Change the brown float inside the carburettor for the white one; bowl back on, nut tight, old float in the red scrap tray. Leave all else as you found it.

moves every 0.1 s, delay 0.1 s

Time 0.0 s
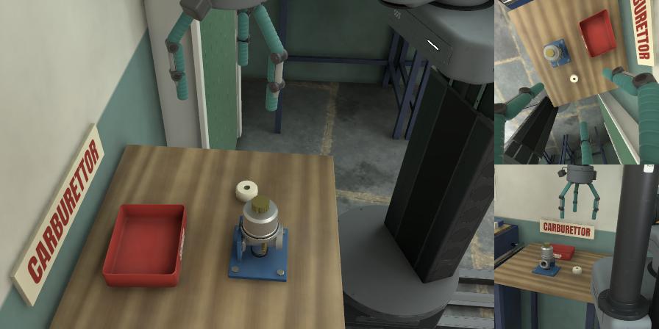C543 R498595389499600498405498469128e543506426

hold
B503499505
B509497519
B517493536
B524490551
B529488560
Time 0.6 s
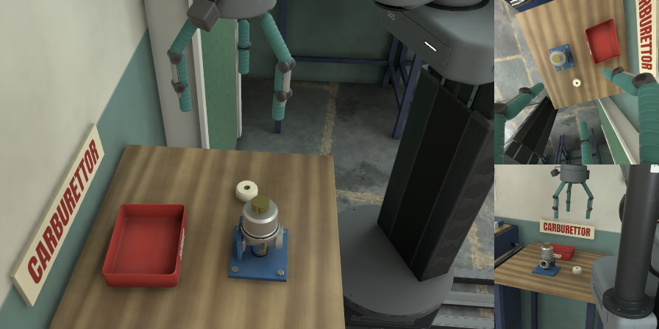C543 R500595378499600498409498460128e540506419

B529485563
B526485560
B522487550
B515490535
B507495518
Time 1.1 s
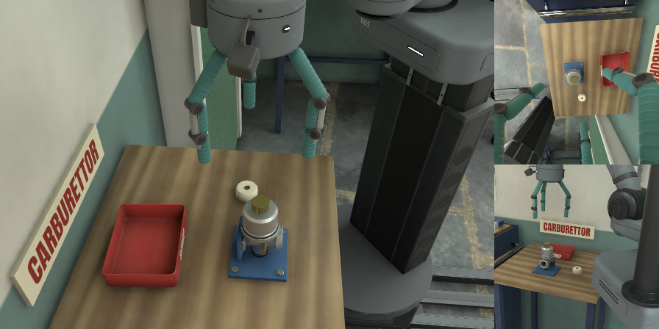C543 R506596359499600498419499442128e538506408

hold
hold
hold
hold
hold
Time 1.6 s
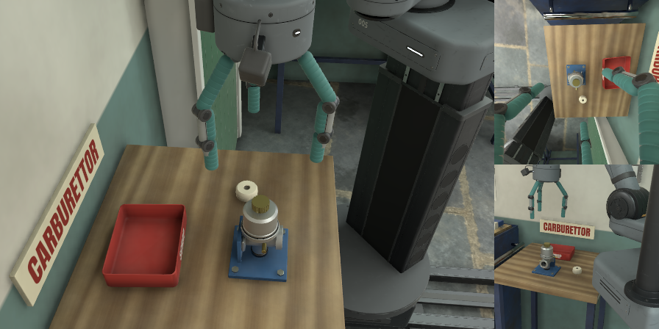C543 R507595358499600498419498441128e538506407

hold
hold
R501505502500509500460
R501510503500519500460
R500514504501526499460
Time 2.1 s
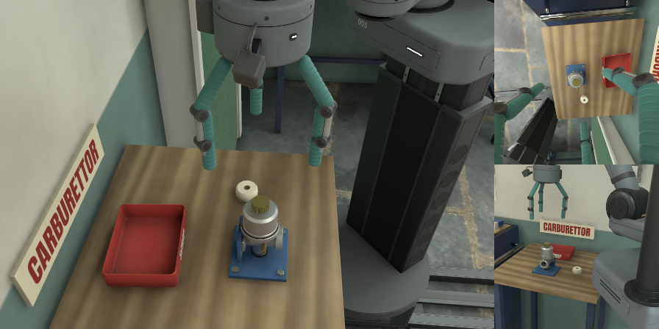C543 R507597359499600498414498450127e538506407

R501516503501530499460
R501517502500531499460
R501515502500532500460
R500515502500532500460
R500516502501532500460
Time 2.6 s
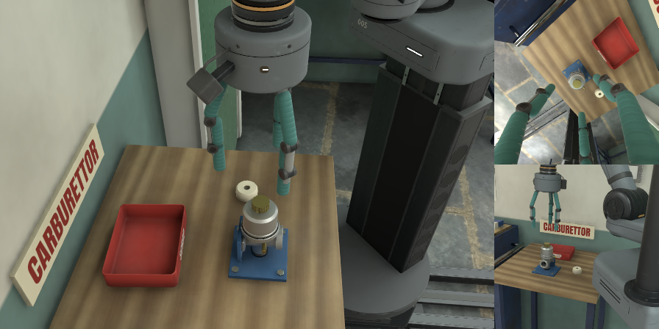C543 R507605360500600499400500505086e538507405

R500518502501532500464
R501519501500530500500
R501518500500521500500
R500515500500511500500
R499509500500504500500
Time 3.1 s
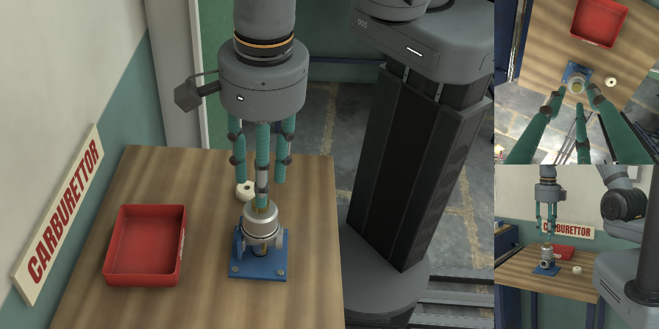C543 R507616361500600500415500553045e537510400

R500503500500501500500
hold
hold
hold
hold
R500505500
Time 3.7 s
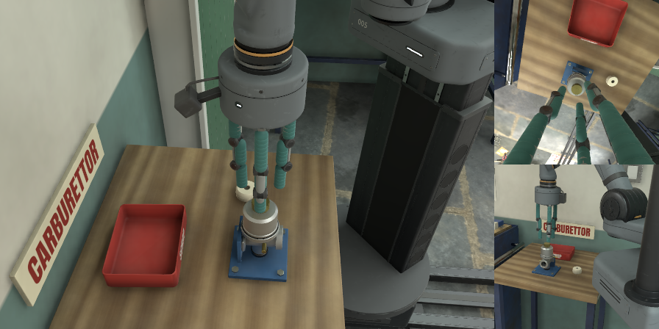C543 R507617361500600500416500554045e537510400

R500510501
R500513500
R500512500
R500510500
R500508500
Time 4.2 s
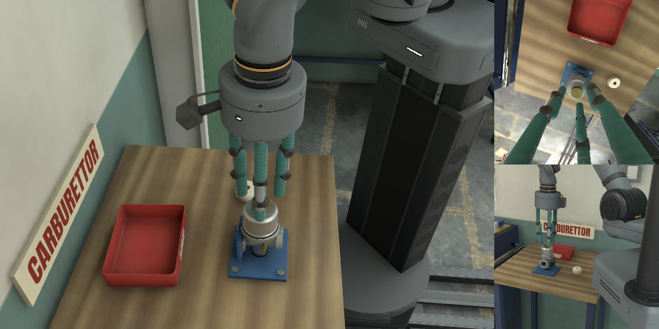C543 R507622361500600500416500554045e535512398

R500504500
hold
hold
R500500500500500500460
R500500500500500500460
R500500500500500500460
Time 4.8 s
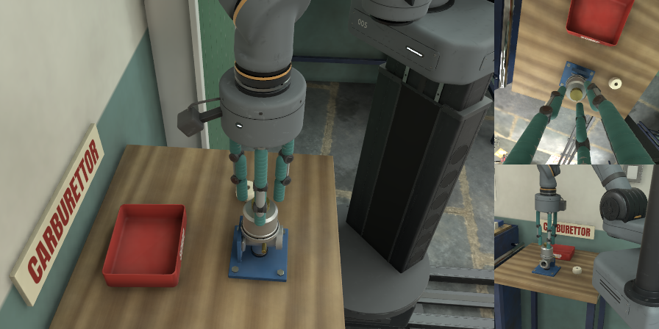C543 R508624361500600500416500554044e535513397

R500500500500500500460
R500500500500500500466
hold
hold
hold
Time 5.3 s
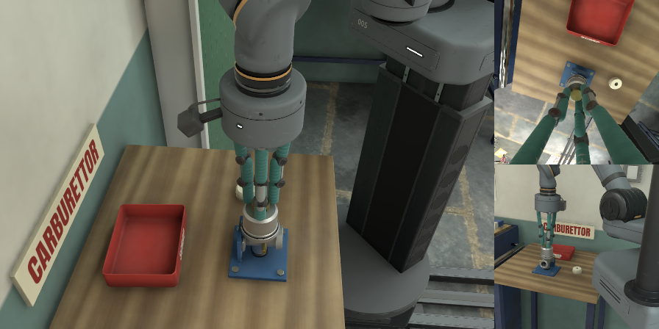C543 R508624361500600500416500554025e535513397

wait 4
R499499501
hold
hold
R499499501500478501500
R500498501500455501500
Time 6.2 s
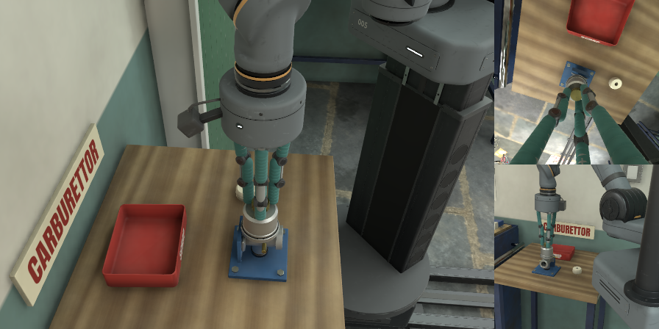C543 R508624361500600500413500550025e535513397

R500497501500447500500
R500497501500445500500
R500496501500445500500
R500496501500446500500
R500496501500446500500
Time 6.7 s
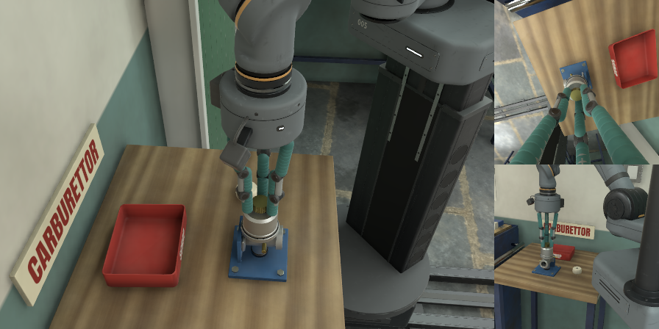C543 R508624361500600500416500446025e533513399

R500496501500445500500
R500496501500445500500
R500496501499445500500
R500496501499446500500
R500496501500446500500
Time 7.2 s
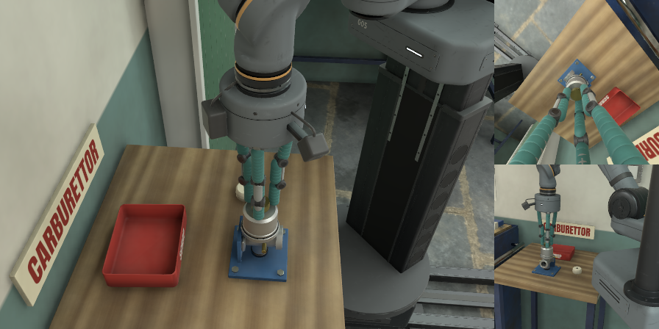C543 R508624361500600500493500400025e531513400

R500496501500446501500
R500496501500446501500
R500496501500446500500
R500496501500446500500
R500496501500446500500
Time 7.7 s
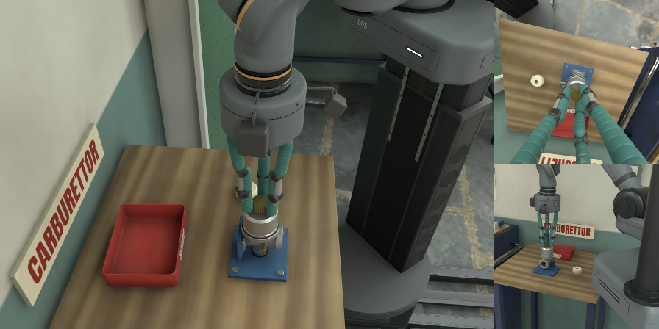C543 R508624361500600500581500442024e530513402

R500496501500446501500
R500496501500447501500
R500496501500446501500
R500496501500446500500
R500496501500446500500
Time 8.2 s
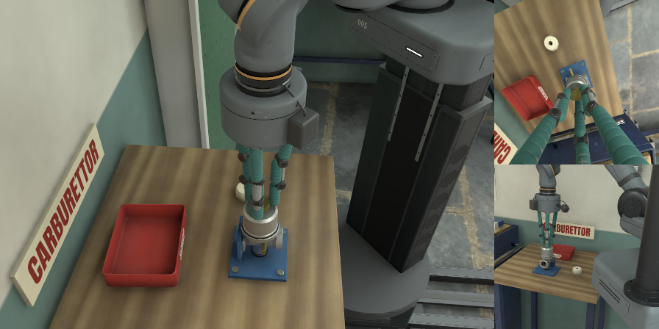C543 R508624361500600500592500540024e529514403

R500496501500446501500
R500496501499446501500
R500496501499446500500
R500497501500446500500
R500497501500447501500
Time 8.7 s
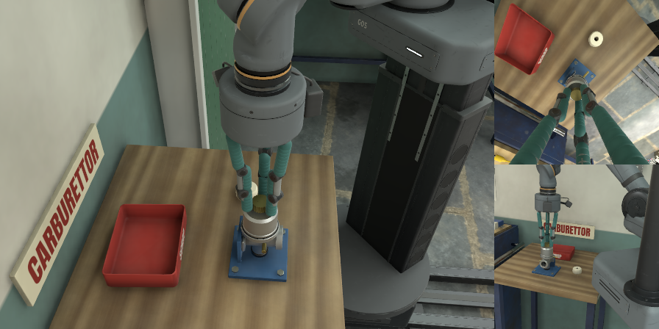C543 R508624361501600500514500599024e528515405

R500497501500450501500
R500497501500468500500
R500497501500489500500
hold
hold
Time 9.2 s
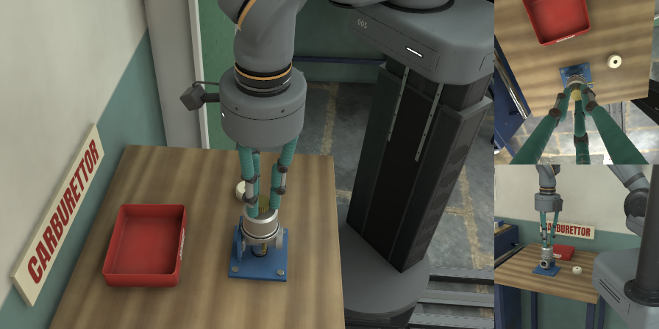C543 R508623361500600500457500590024e527516405

R500498501499500500510
R500500501499504500500
R500501501500523500500
R500502500501544500500
R500501499501553500500
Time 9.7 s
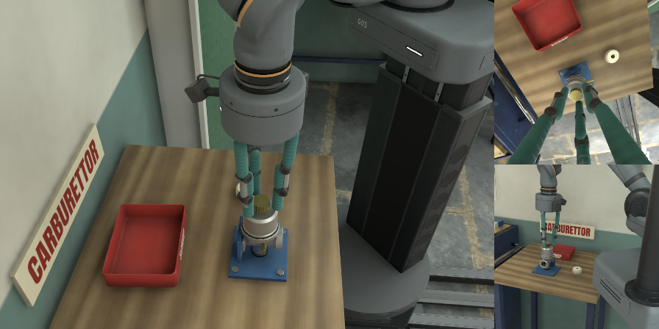C543 R507624361500600500490500599034e527515405

R501500500500555500500
R501500501500555500500
R500500500500554499500
R500500499500554499500
R500500500500555500500
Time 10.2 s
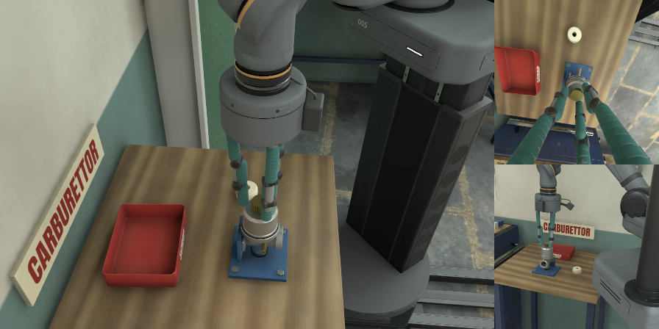C543 R507624361500600500580500560034e528515404

R500500501500555500500
R501500500500554500500
R500500500500555500500
R500500500500555500500
R500500500500555500500
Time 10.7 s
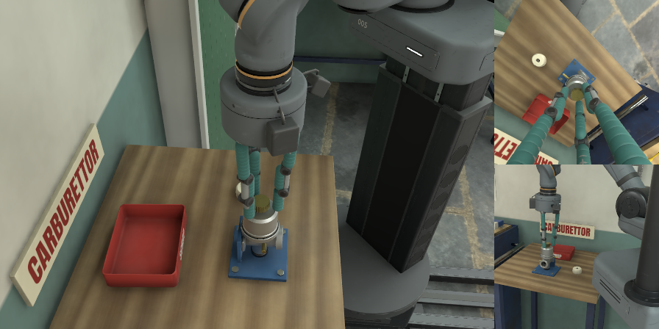C543 R507624361500600500596500470034e529514403

R500500500500554500500
R500500500500554499500
R500500500500555499500
R500500500500555500500
R500500500500554500500
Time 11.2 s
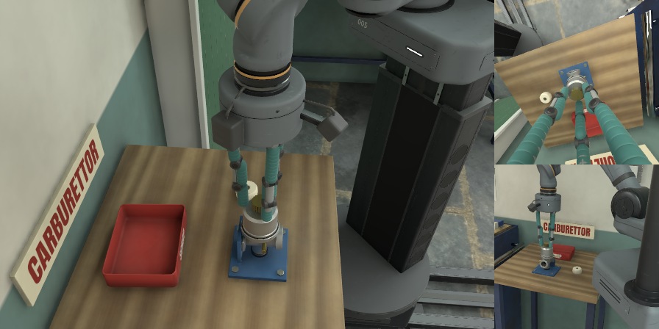C543 R507624361500600500513500401034e531513401

R500500500500554500500
R500500500500554500500
R500500500500555500500
R500500500501555500500
R500500500501554500500
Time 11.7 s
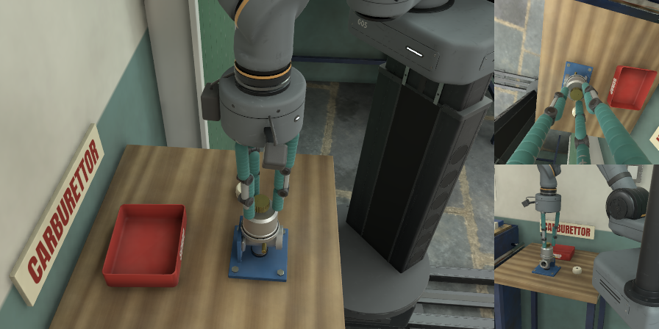C543 R508624361500600500422500438034e533513399

R500500500500555500500
R500500500500555500500
R500500500500554500500
R500500500500554500500
R500500500500551500500
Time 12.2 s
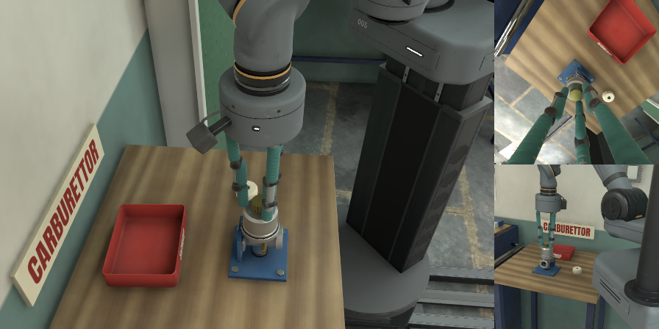C543 R507624361500600499407500536034e535513398

R500500500501532500500
hold
hold
R500500500500500500466
hold
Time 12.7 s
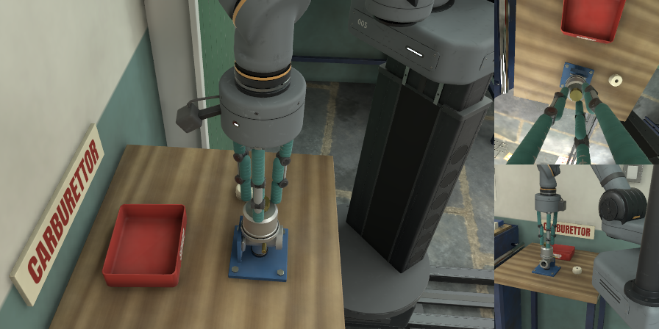C543 R507624361500600500421500561034e536513397

hold
hold
hold
hold
hold
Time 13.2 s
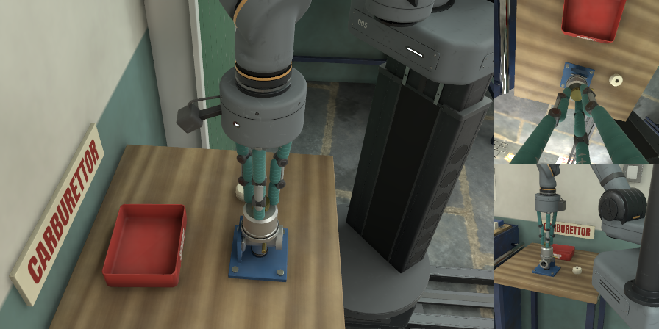C543 R508624361500600500421500561024e536513397

hold
R500500501500496500500
R500500501500477500500e495499503
R500499501500456500500
R500498501500447500500
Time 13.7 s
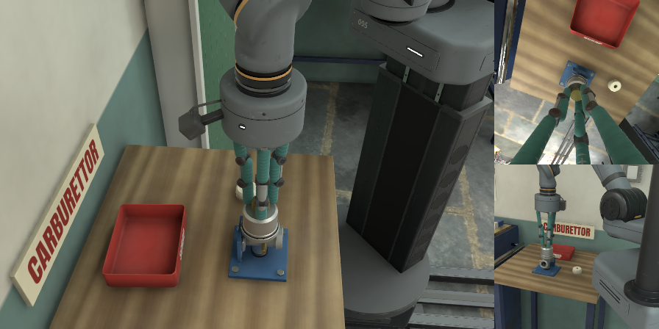C543 R508624361500600500409500541024e535513397

R500498501500445501500
R500497501500445501500
R500497501500445500500
R500497501500445500500
R500497501500445500500
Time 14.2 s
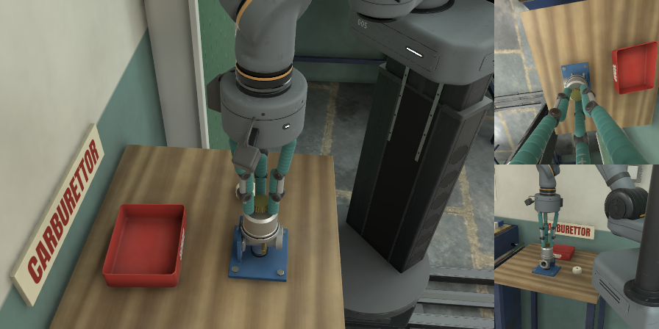C543 R508624361500600500418500442024e533513399

R500497501500445500500
R500497501500444500500
R500497501500444500500
R500497501500445500500
R500497501500445500500
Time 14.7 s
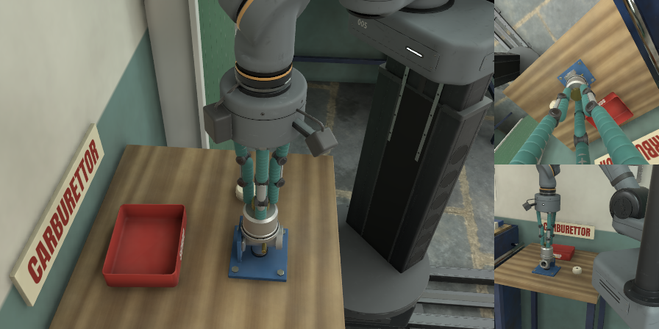C543 R508624361500600500519500402024e531513401

R500497501500445500500
R500497501500446500500
R500497501500445500500
R500497501499446500500
R500497501499446500500
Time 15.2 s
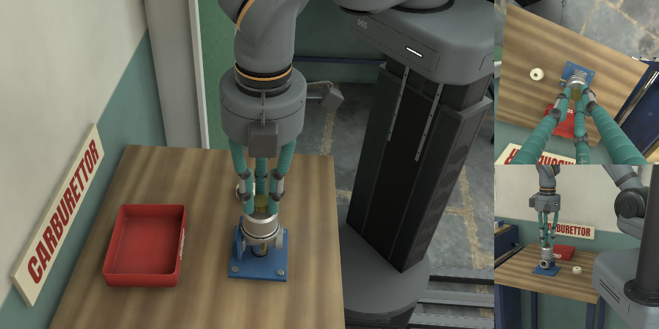C543 R508624361500600500590500457024e530514402

R500497501500445501500
R500497501500445501500
R500497501500445501500
R500497501500446500500
R500497501500445500500
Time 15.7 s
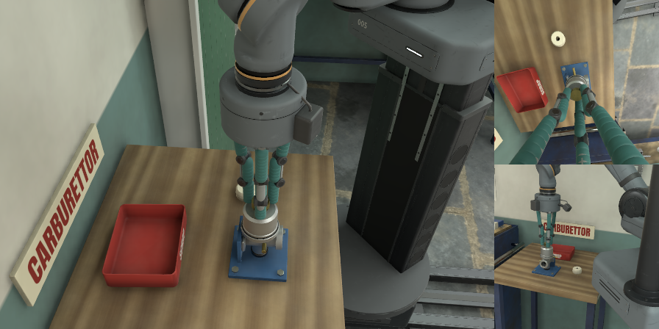C543 R508624361500600500583500555024e528515404

R500497501499445500500
R500497501499446500500
R500497501499446501500
R500497501500445501500
R500497501500449500500
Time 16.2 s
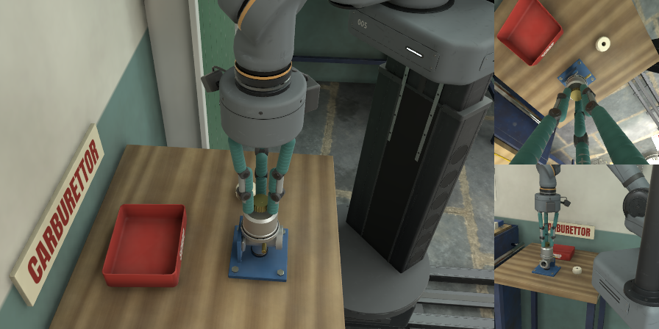C543 R508624361500600500484500599024e527516405

R500497501500468500500
hold
hold
hold
R500499501500500500510
R500500501500504500500
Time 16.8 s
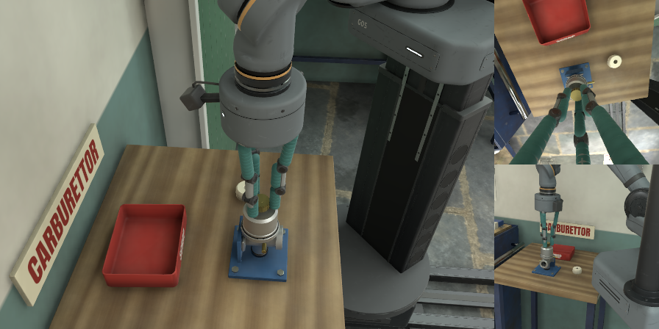C543 R508623361500600500457500590024e527516405

R500500501500523500500
R500500500500544500500
R500500499500553500500
R501500499500554500500
R501500500500554500500
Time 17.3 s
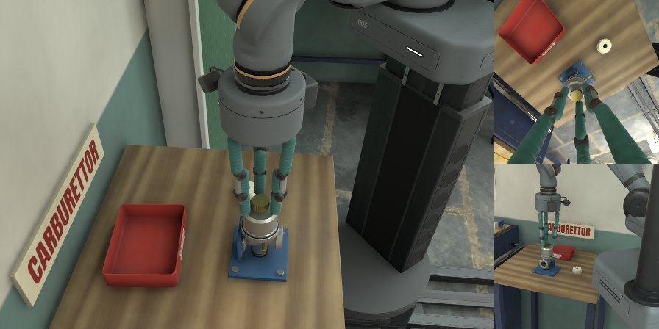C543 R507623361500600500520500598034e528515405

R500500501500555500500
R500500500500555500500
R500500500500555500500
R500500500500554499500
R500500500500555499500
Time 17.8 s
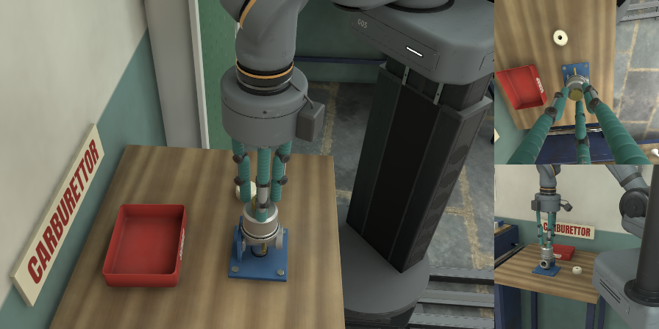C543 R508623361500600500595500532034e529514403

R500500500500555500500
R500500500500554500500
R500500500500555500500
R500500500500555500500
R500500500500554500500
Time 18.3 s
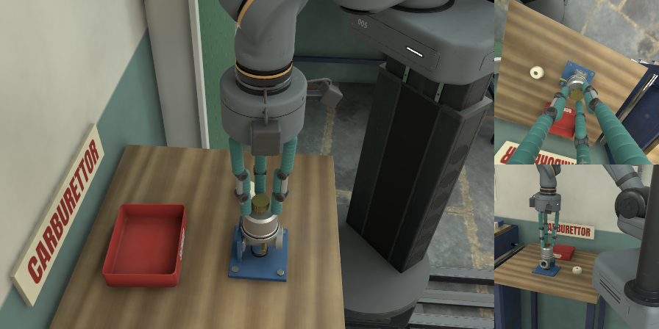C543 R508623361500600500582500443034e530513402

R500500500500554500500
R500500500500555499500
R500500500500555499500
R500500500500554500500
R500500500500554500500
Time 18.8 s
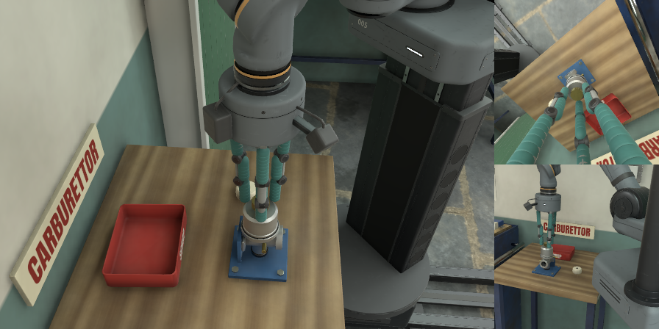C543 R507624361501600500492500400034e531513401

R500500500500554500500
R500500500501554500500
R500500500501555500500
R500500500500555500500
R500500500500554500500
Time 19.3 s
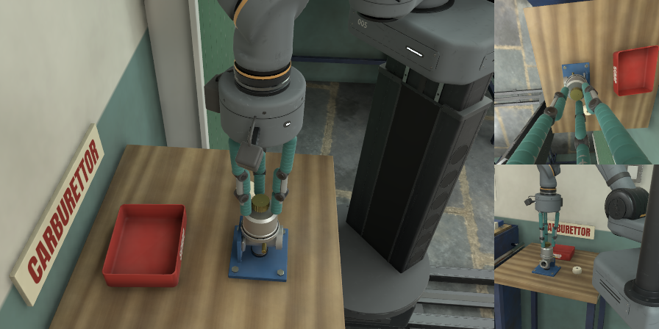C543 R508624361501600500406500465034e533513399

R500499500500554500500
R500500500501555500500
R500500500501551500500
R500500500500531501500
R500500500500511501500
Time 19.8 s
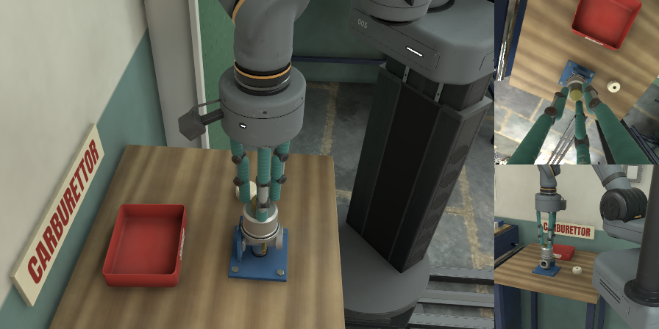C543 R508624361500600500418500558034e536513397

hold
R500500500500499500466
hold
R500500500
hold
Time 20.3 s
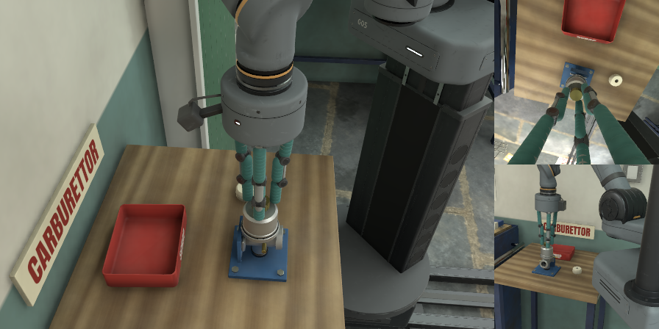C543 R508624361500600500420500560025e536513397

hold
hold
hold
hold
R500500501500497500500
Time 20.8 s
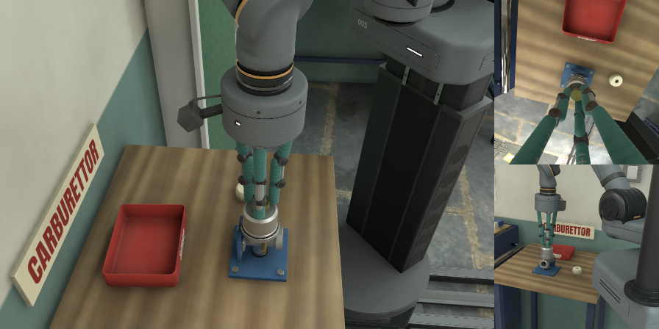C543 R508624361500600500420500560024e536513397

R500500501500478500500
R500499501501456500500
R500498501501447500500e492499505
R500498501500445500500
R500497501500445500500
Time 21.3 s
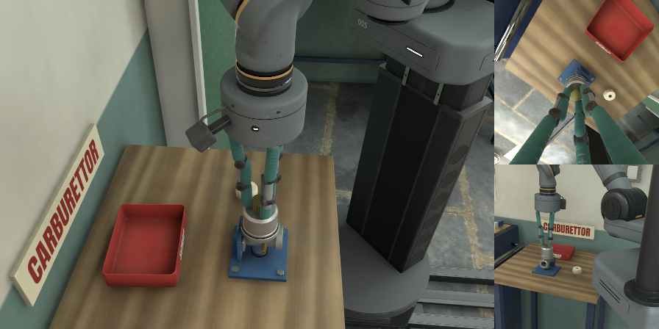C543 R508624361500600500401500511024e534512398

R500497501500445500500
R500497501500445500500
R500497501500445500500
R500497501500445500500
R500497501500446500500
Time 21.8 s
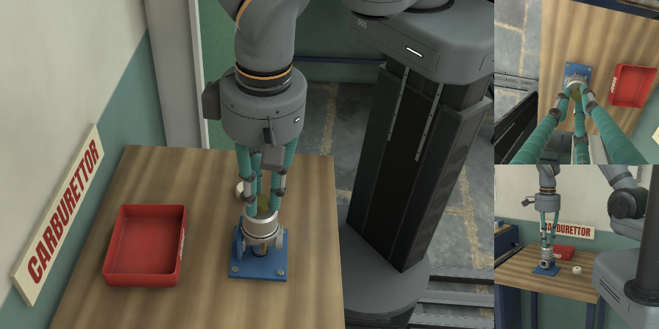C543 R508623361500600500441500419024e532513400

R500497501500446500500
R500497501500446500500
R500497501500445500500
R500497501499445500500
R500497501499446500500
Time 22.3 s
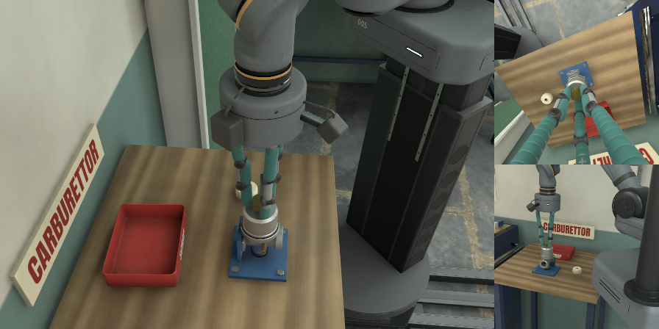C543 R508623361500600500539500408024e530513402

R500497501500446501500
R500497501500445501500
R500497501500445500500
R500497501500446500500
R500497501499445501500
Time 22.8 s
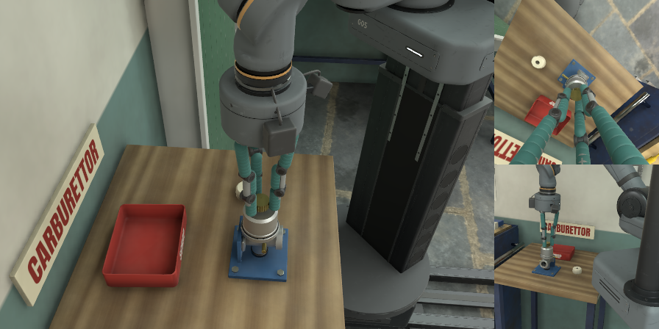C543 R508623361500600500600500496024e529514403

R500497501499445500500
R500497501500446500500
R500497501500446501500
R500497501500445501500
R500497501500445500500
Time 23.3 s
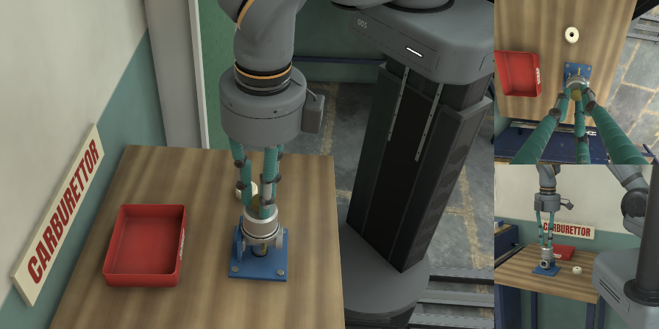C543 R508623361500600500554500584024e528515405

R500497501500445500500
R500497501499445501500
R500497501499450501500
R500497501500468500500
hold
